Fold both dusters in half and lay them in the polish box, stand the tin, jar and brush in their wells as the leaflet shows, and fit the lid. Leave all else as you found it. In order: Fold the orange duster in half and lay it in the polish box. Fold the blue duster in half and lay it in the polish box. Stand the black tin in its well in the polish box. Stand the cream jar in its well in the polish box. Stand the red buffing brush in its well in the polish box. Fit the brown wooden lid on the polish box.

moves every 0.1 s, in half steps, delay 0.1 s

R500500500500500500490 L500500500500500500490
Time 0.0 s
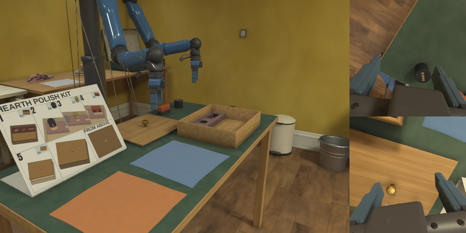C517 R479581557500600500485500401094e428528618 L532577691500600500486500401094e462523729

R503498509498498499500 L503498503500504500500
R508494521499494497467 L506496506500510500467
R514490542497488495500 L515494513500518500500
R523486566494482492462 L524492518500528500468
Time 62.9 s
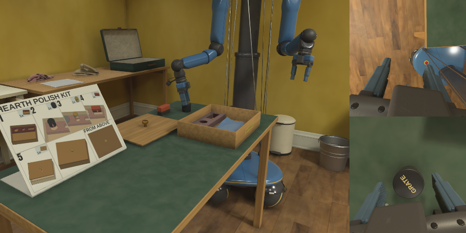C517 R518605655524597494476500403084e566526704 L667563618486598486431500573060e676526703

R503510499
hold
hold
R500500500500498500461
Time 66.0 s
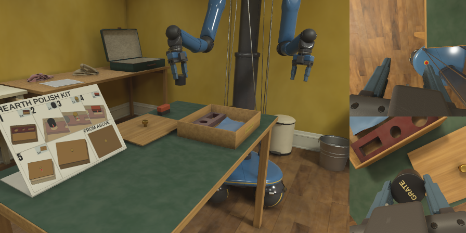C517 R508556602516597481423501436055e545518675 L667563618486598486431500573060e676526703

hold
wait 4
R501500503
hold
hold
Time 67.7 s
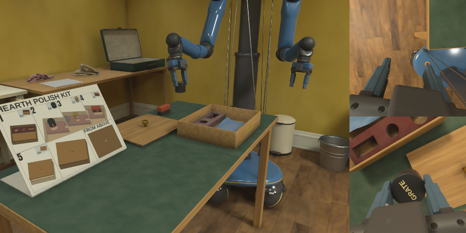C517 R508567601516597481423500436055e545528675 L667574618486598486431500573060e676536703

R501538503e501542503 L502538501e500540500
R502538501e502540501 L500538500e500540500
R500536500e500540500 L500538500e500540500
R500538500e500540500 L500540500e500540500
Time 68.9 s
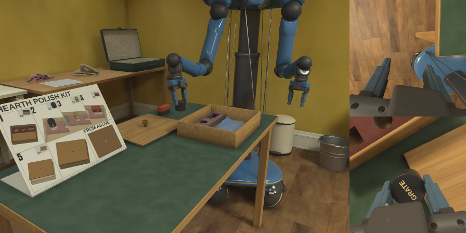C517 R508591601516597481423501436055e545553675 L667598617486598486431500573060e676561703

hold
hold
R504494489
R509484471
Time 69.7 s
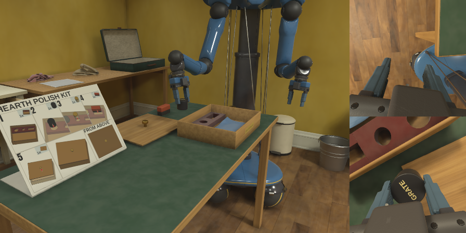C517 R511586590516597481423500436055e544549667 L667598618486598486431500573060e676561703

R542490396
R542508402
R534530420
R524544445497500501500
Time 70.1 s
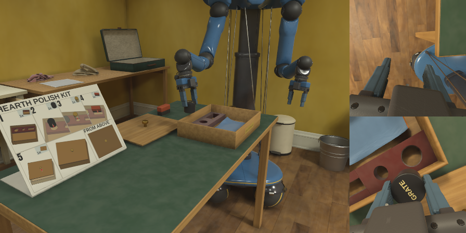C517 R520585567516597482423500436055e544538650 L667598617486598486431500573060e676561703

R514550471
R504548489
R499538497
R498524499
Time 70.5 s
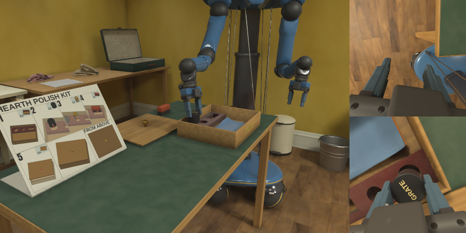C517 R524595559515597481423499436055e544533645 L667598617486598486431500573060e676561703

R499512502
hold
hold
hold
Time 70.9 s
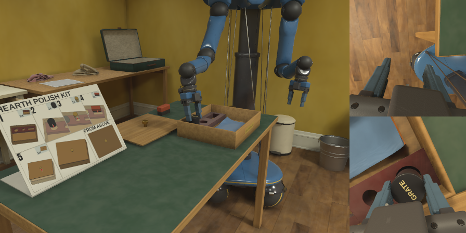C517 R524599559515597481423499436055e544533644 L667598617486598486431500573060e676561703

R500500500
R503502499501500498500
R503504497
R501506498
R500508500
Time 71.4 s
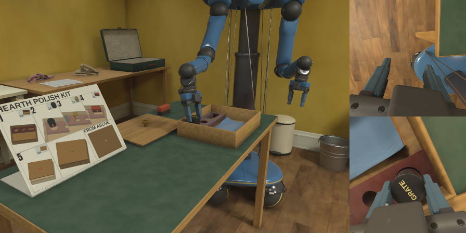C517 R524600559516597481423500436055e544532644 L667598617486598486431500573060e676561703

R500508500
R500508500
R500508500
R500508500
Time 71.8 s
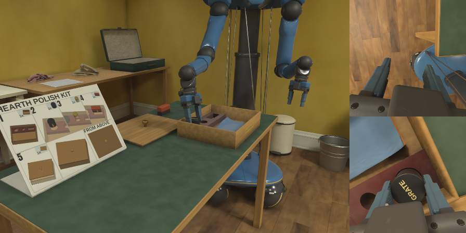C517 R524602559516597481423500436055e544531643 L667598617486598486431500573060e676561703

R500508500
R500508500
R499508502
R501510503
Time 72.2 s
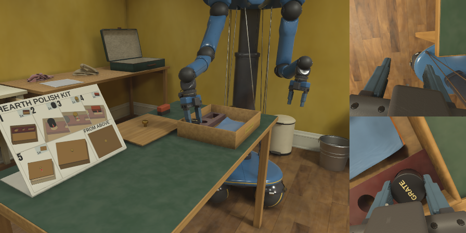C517 R524604558516597481423500436055e543531643 L667598617486598486431500573060e676561703

R502510501
R500508500
R499508502
R499506502
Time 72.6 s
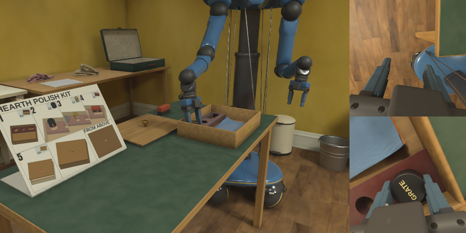C517 R524606559516597481423500436055e543530642 L667598617486598486431500573060e676561703

R500502500
hold
hold
R500502500500500500512 L500500500
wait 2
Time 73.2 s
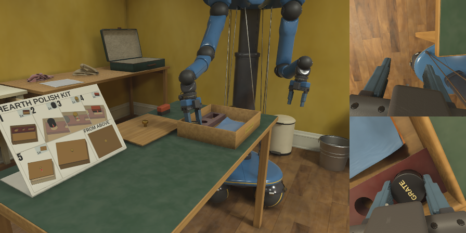C517 R524607559516597481423500436055e543530642 L667598618486598486431500573060e676561703

hold
hold
hold
hold
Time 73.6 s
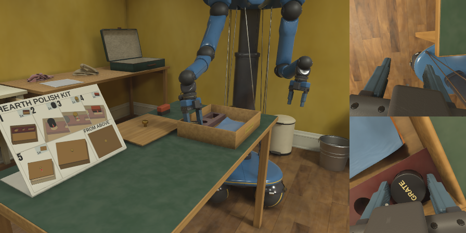C517 R524607559516597481423500436067e543530642 L667598618486598486431500573060e676561703

hold
R500486500
R501470503
R506452508
R515442519
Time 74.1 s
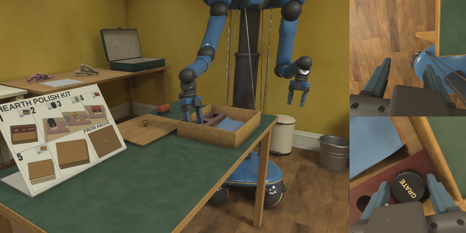C517 R524604559516597481423500436067e544531643 L667598618486598486431500573060e676561703

R529440541499500497500
R542444560497500497500
R554458576497498497500
R562470589497498495500
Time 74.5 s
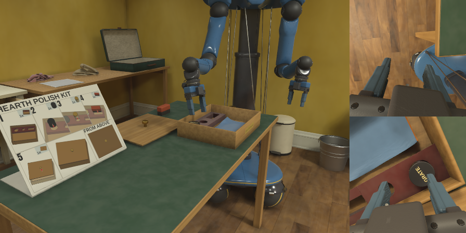C517 R530591567516596479423499436067e549542654 L667598617486598486431500573060e676561703

R566476595497500495500
R568478595497500495500
R568480595495500496500
R568484595495500496500
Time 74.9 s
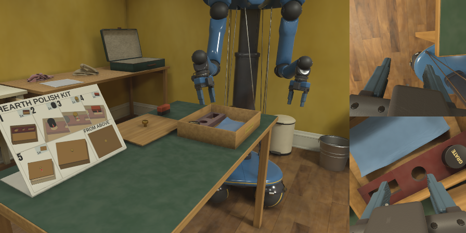C517 R544585587519595476423500436067e557554673 L667598618486598486431500573060e676561703

R568488595495498494500
R568490595495498494500
R567502593495500494500
R567516586495500494500
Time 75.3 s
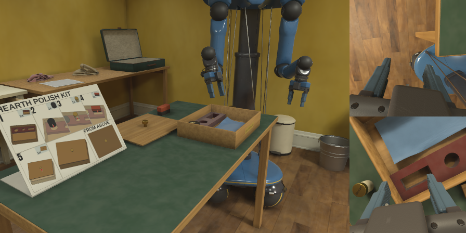C517 R559582608522594472423499436067e565561694 L667598618486598486431500573060e676561703

R562536581495500494500
R558552575495500494500
R551558563495498494500
R541554551497498495500 L500500500
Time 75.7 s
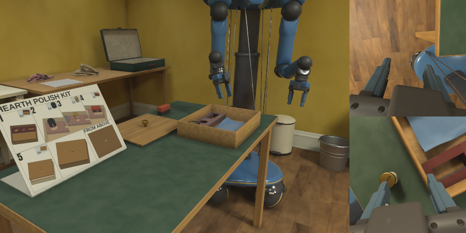C517 R573589626525592469423499436067e571560719 L667598618486598486431500573060e676561703

R528540536497500495500
R518526523
R509514511
hold
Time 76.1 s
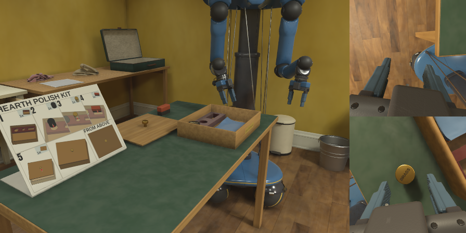C517 R580598635528590467423500436067e571557733 L667598618486598486431500573060e676561703

hold
hold
R504508495
R507518490
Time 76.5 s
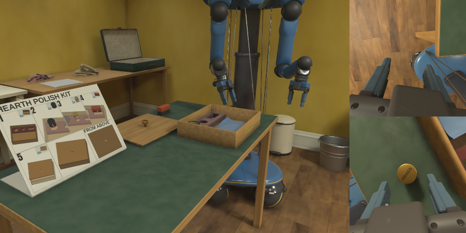C517 R580599635528590467423500436067e571557733 L667598618486598486431500573060e676561703

R512528487
R516536484
R513532485
R509522490
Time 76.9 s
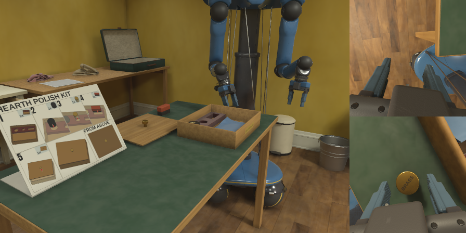C517 R583606632528590467423500436067e570558731 L667598618486598486431500573060e676561703

R504510495
hold
hold
R500500500499500497462
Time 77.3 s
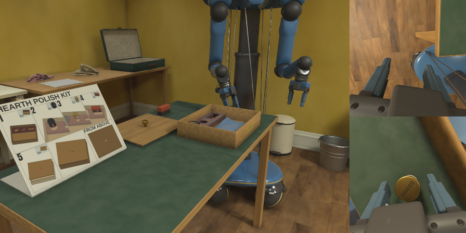C517 R584608631528590467423500436067e569558730 L667598618486598486431500573060e676561703

hold
R499500502500500500500
hold
hold
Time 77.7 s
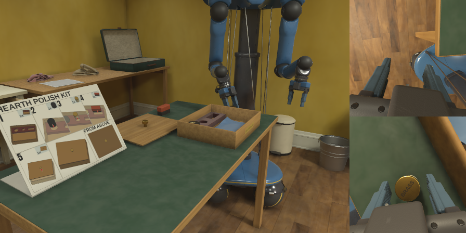C517 R584608631528590466423500436058e569558730 L667598618486598486431500573060e676561703

hold
hold
hold
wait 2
R500488500
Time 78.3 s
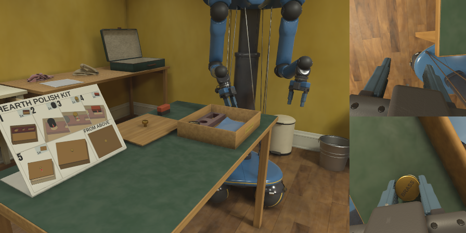C517 R584608631528590466423500436039e569558731 L667598618486598486431500573060e676561703

R499472497
R492454491
R485438483
R471426466
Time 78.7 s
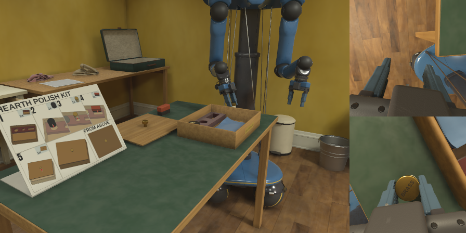C517 R583600630528590466423500436039e570558729 L667598618486598486431500573060e676561703

R456422453
R443430436
R432442424
R424460417
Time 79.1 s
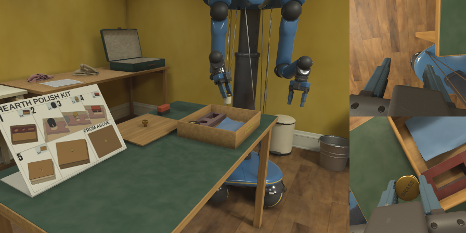C517 R572584618529590466423500436039e570561713 L667598618486598486431500573060e676561703

R421478412
R420492409
R417502411
R420514414
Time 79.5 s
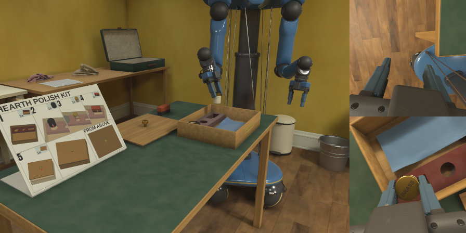C517 R554580598529590467424501436039e563560689 L667598618486598486431500573060e676561703

R429524421499502502500
R445536436
R460548454
R478552476
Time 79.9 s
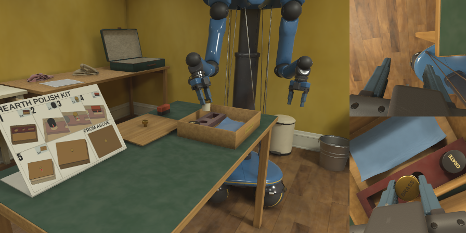C517 R539587582529590467423501436039e554554673 L667598617486598486431500573060e676561703

R492550491
R499540497
R502526501
R501512503
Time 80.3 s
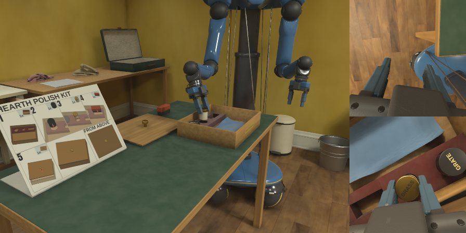C517 R537597580528590467423500436039e553553672 L667598618486598486431500573060e676561703

hold
R500500500
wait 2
R502504501
R500508500
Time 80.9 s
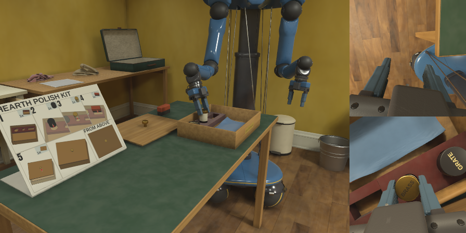C517 R537598580528590466423500436039e553554672 L667598618486598486431500573060e676561703

R499510502
R499508502
R500508500
R500508500
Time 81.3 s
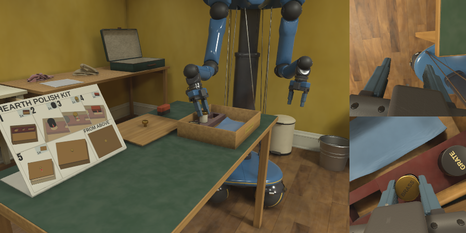C517 R537600580528590466423500436039e553554672 L667598618486598486431500573060e676561703

R500508500
R502510501
R502510501
R499508502
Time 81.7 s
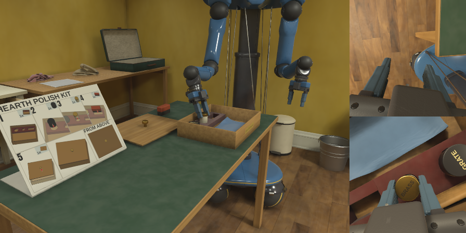C517 R537602580528590466423500436039e554554672 L667598618486598486431500573060e676561703

R499508502
R500508500
R500508500
R500508500
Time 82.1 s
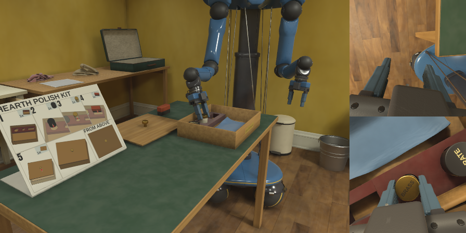C517 R537604580528590467423500436039e554554672 L667598618486598486431500573060e676561703

R500508500
R500508500
hold
R499504502500500500500
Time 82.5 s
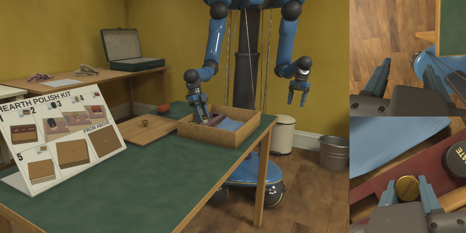C517 R537606580528590466423500436039e554554672 L667598618486598486431500573060e676561703

hold
hold
R500500500
hold
hold
hold
R500500500500500500512
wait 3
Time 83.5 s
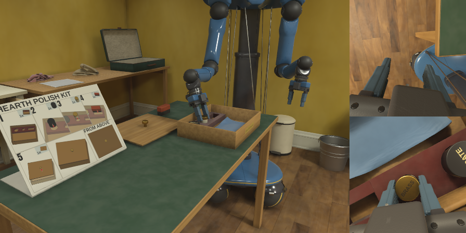C517 R537606580528590466423500436039e553554672 L667598618486598486431500573060e676561703

hold
hold
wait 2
R500488500
R499474502
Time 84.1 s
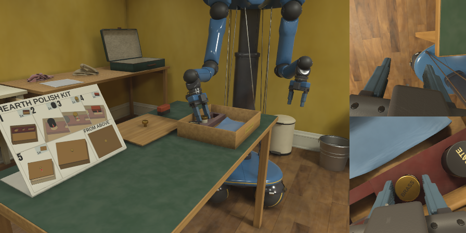C517 R537606580528590466423500436051e554554672 L667598618486598486431500573060e676561703

R493458510500504500500
R483446520500510500504
R470446536500520500500
R453454554500528500509
